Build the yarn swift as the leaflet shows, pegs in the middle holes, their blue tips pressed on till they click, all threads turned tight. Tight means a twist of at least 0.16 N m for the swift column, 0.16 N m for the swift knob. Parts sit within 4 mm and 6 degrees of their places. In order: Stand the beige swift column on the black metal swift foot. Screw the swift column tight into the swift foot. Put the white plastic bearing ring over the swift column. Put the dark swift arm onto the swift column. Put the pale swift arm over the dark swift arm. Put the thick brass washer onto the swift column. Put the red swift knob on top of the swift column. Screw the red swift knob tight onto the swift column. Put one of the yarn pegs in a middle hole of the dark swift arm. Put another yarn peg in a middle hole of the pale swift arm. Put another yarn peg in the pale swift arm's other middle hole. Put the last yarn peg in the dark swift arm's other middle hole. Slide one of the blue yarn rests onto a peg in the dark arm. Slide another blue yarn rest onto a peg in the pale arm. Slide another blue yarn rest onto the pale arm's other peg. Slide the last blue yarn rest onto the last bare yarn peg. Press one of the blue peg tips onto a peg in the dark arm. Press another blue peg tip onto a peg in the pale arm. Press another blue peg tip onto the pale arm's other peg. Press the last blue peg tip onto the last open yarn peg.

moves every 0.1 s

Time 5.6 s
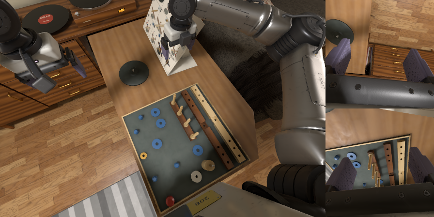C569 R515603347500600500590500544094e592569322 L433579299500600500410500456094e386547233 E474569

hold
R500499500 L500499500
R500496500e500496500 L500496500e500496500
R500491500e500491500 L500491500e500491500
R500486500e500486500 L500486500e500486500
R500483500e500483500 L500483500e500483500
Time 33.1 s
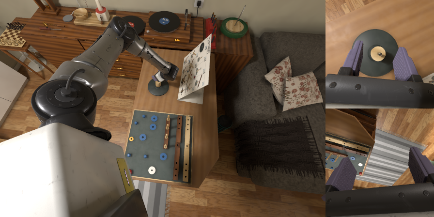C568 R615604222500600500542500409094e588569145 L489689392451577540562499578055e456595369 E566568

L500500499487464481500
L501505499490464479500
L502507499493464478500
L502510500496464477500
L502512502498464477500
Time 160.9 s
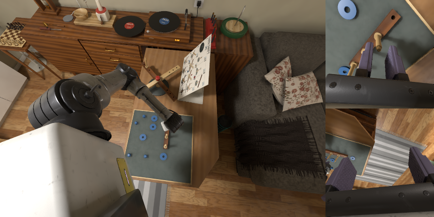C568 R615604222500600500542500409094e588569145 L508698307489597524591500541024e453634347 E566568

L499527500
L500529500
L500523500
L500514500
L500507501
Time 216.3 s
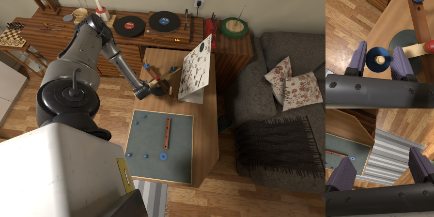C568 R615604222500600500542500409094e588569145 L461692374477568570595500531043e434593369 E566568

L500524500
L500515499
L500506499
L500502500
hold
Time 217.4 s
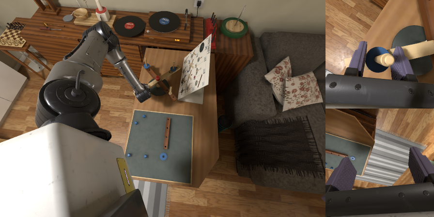C568 R615604222500600500542500409094e588569145 L461699374477568570595500531045e437598368 E566568

hold
hold
hold
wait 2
L501496499
L502492496
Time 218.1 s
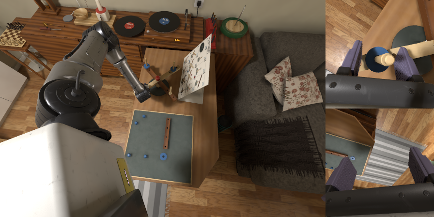C568 R615604222500600500542500409094e588569145 L461698373477568570595500531057e437598368 E566568

L505490488
L508492476500501500503
L513497462
L517503451500501500500e527523494
L520507444
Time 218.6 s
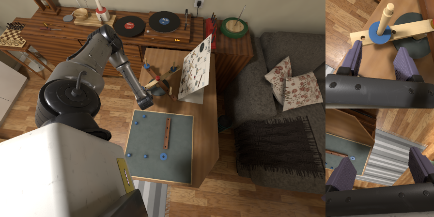C568 R615604222500600500542500409094e588569145 L467696358478568570595500530057e443602367 E566568

L522509441500501500500
L521510439500501500500
L521510440500501500500
L521511440500501500500e537539470
L521511440500502500500e537538466
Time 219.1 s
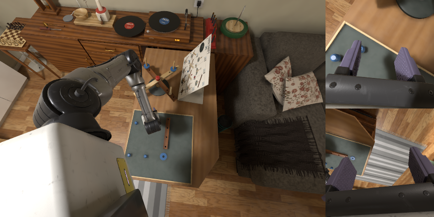C568 R615604222500600500542500409094e588569145 L479701325480568570596500528060e462623355 E566568

L521510440e533536462
L521510440e534533458
L521510440500501500500e546524455
L521510439e553517451
L522510440499501500500e549513448
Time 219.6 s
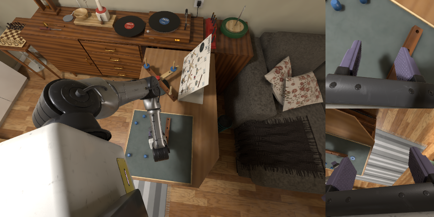C568 R615604222500600500542500409094e588569145 L491706293482568571597499526060e485638332 E566568

L521510441499501501500e539512446
L518509447e528510449
L516507455500501500500e520508456
L511505468e517503467
L506503480e515498479
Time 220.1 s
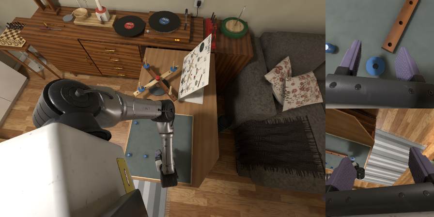C568 R615604222500600500542500409094e588569145 L500710266482568571597500524060e500643307 E566568

L504502491e509496490
hold
hold
hold
L500508500
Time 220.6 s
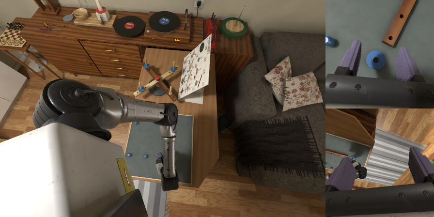C568 R615604222500600500542500409094e588569145 L501711264482568571597500524060e503642304 E566568

L500517501
L499523501
L499525500499501500500
L500520500
L500512500
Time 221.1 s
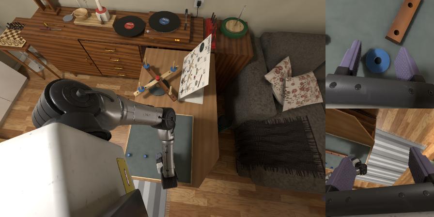C568 R615604222500600500542500409094e588569145 L501722264483568571597500523060e500645299 E566568

L500505500
hold
hold
L501500500500500500460
L500500500500500500460
L500500500500500500460
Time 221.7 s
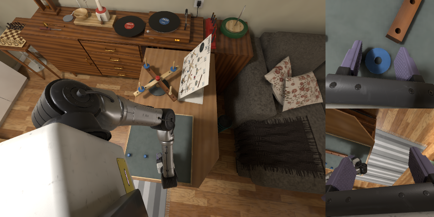C568 R615604222500600500542500409094e588569145 L501723264483568571597500523054e500646299 E566568

L500500500500500500460
L500500500500500500460
L500500500500500500490
L500500500500500500490
L500500500500500500490
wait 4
L500496500
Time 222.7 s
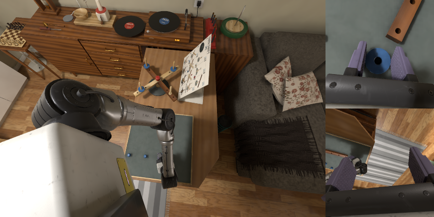C568 R615604222500600500542500409094e588569145 L501723264483568571597500523045e499646299 E566568

L500490502
L501483508
L502478517
L504475530500501500500e508483534
L506474541
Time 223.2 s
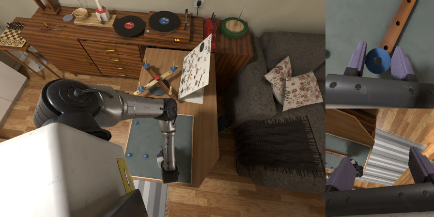C568 R615604222500600500542500409094e588569145 L502712274484569571598500522045e502641309 E566568

L507474549501501500500
L507475552501502501500
L507477553501502501500
L508477554501502500500
L508476554e493464542
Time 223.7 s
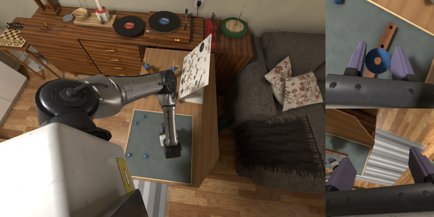C568 R615604222500600500542500409094e588569145 L506699302486568572598500519045e500625335 E566568

L507476553501502500500e491462540
L508476553e487462538
L507476553500502500500e483463536
L507476553500502500500e481462533
L507477553501502500500
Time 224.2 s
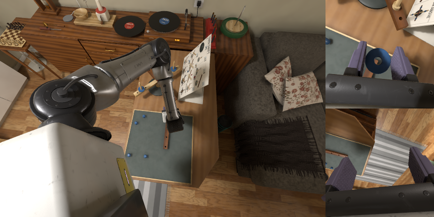C568 R615604222500600500542500409094e588569145 L510686331489568572599500516045e492604355 E566568

L508476553
L507477552500501500500e469470525
L506479547500502500500e466478521
L505482540e471483515
L504487528501501500500e477490510
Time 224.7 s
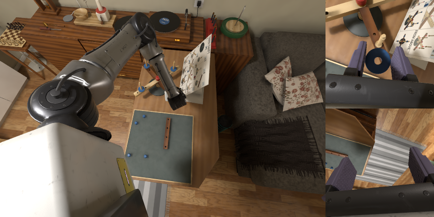C568 R615604222500600500542500409094e588569145 L513675356490568573599500513045e477590367 E566568

L504492518e482498506
L501497508
hold
hold
L500500500
hold
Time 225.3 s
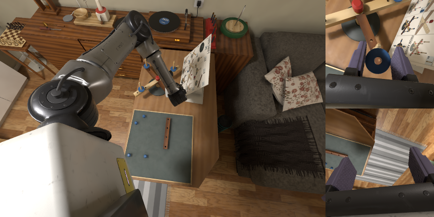C568 R615604222500600500542500409094e588569145 L513673360490567573599500513045e472589368 E566568

L500500504
L499501510499500500500
L498503515
L497506518
L498509516
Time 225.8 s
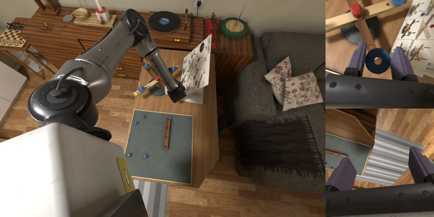C568 R615604222500600500542500409094e588569145 L513675365490568573599500513045e469589369 E566568

L499511508499501500500
L500513502
L500516500500500499500e499513497
L500520500e500518495
L499527500500500500500
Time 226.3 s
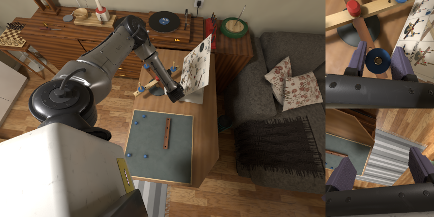C568 R615604222500600500542500409094e588569145 L512683368491568573599500513044e469594368 E566568

L501531500
L501532499
L500527499
L499519500
L500510500
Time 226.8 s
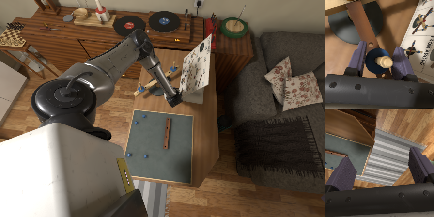C568 R615604222500600500542500409094e588569145 L512698368491568573599500512045e473603363 E566568

hold
hold
L500500500
hold
L500500500500500500513
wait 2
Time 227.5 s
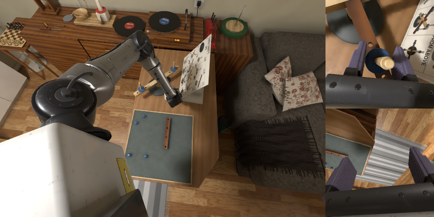C568 R615604222500600500542500409094e588569145 L512699368491568573599500512046e473604363 E566568

hold
hold
hold
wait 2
L500495500
L500489500
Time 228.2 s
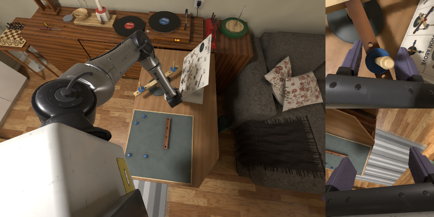C568 R615604222500600500542500409094e588569145 L512698368491568572599500512058e473603363 E566568

L500478500
L500469500500500500478
L499462500500499500500
L496459498498497500500e486475511
L488463491494492499500e483476510
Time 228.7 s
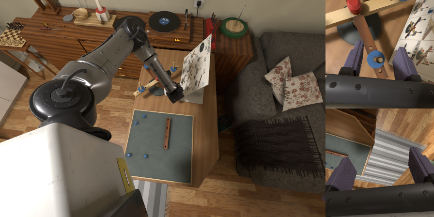C568 R615604222500600500542500409094e588569145 L512681367490569571599500514049e467593368 E566568

L478472484490485498500
L465488475485477496500
L458503467482472493500
L456519464481470491500
L458532465482470489500
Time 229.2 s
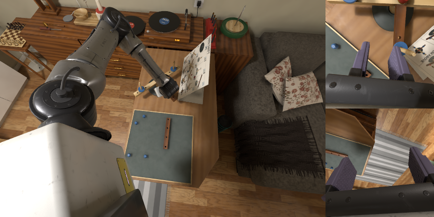C568 R615604222500600500542500409094e588569145 L494677353475587542585499553036e451589371 E566568

L461542468484472488500
L464548470486474487500
L466550471488475486500e483514495
L467549471489475486500
L471544475491478486500
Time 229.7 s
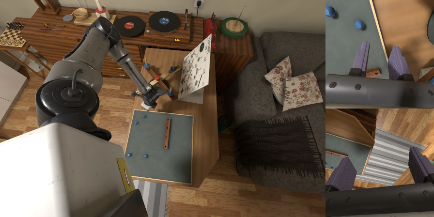C568 R615604222500600500542500409094e588569145 L475702336486599509549499587036e439596369 E566568

L475537479493481488500
L482526485496486491500
L490516491498492494500
L495508496499496497500
hold
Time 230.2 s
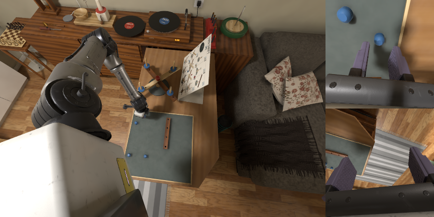C568 R615604222500600500542500409094e588569145 L467715329500600500528500596036e434603365 E566568

hold
hold
L500508500
L500517500
L500523499
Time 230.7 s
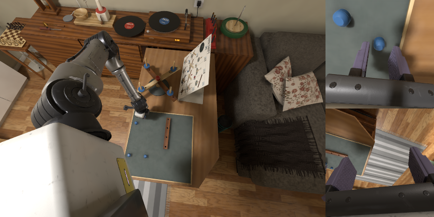C568 R615604222500600500542500409094e588569145 L467720329500600500528500596036e435605365 E566568

L500524499
L500520500
L500513500
hold
L500501500
L500501500500500500464
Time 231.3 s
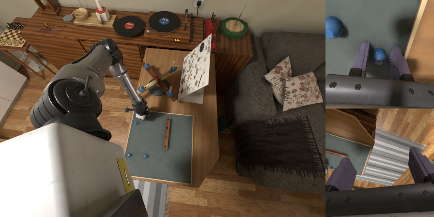C568 R615604222500600500542500409094e588569145 L467727329500600500528500596036e438611362 E566568

hold
hold
hold
hold
hold
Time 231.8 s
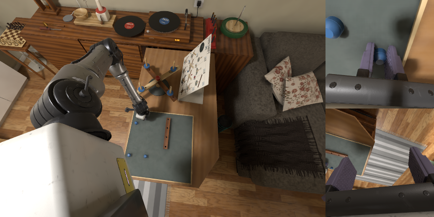C568 R615604222500600500542500409094e588569145 L467727329500600500528500596021e438611362 E566568

hold
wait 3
L500496500
L500489502
L500478507500498500500
L500467512500496500500e490472511
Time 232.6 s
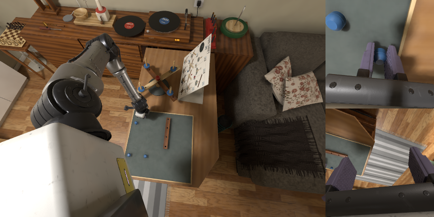C568 R615604222500600500542500409094e588569145 L467720331500600500526500597021e436607364 E566568

L501457519500495500500
L501451524500494500500
L500448526500492500500
L501447527500492500500
L502448528500492500500
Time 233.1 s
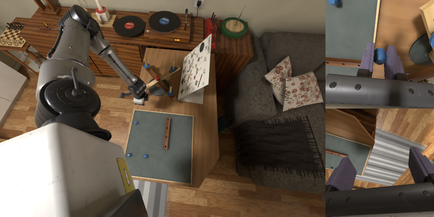C568 R615603222500600500542500409094e588569145 L467693344500600500514500599021e423585368 E566568

L501449529500491500500
L501455533499490500500
L501463538499490500500
L502475546500487500500
L502486552501485500500
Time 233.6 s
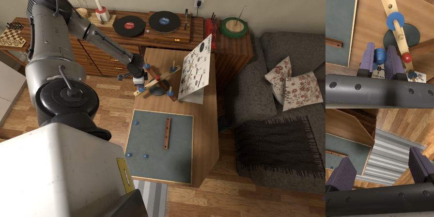C568 R615603222500600500542500409094e588569145 L467673365500600500492500600021e409570364 E566568

L502495557500484500500
L502500559500483500500
L503503560501483500500
L503503560501483500500
L502503560501482500500
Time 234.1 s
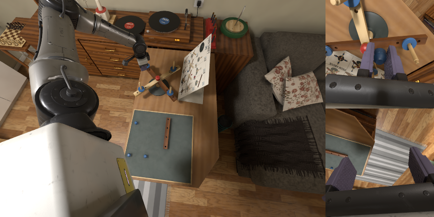C568 R615603222500600500542500409094e588569145 L468674397500600499461501592021e414573366 E566568

L502503559501483500500
L502503553501485500500
L501502545501487500500
L500502532501490500500e520509505
L500502520500494500500
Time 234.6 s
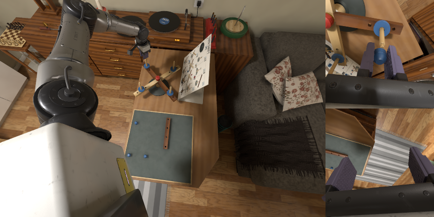C568 R615604222500600500542500409094e588569145 L468675420501600500440500580021e425580369 E566568

L501501510
L500501502500499501500
hold
hold
hold
hold
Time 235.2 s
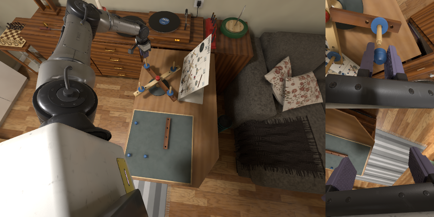C568 R615604222500600500542500409094e588569145 L469675422500600500439500579021e427581370 E566568

L501503500
L501516500
L501528499
L500522499
L499508500
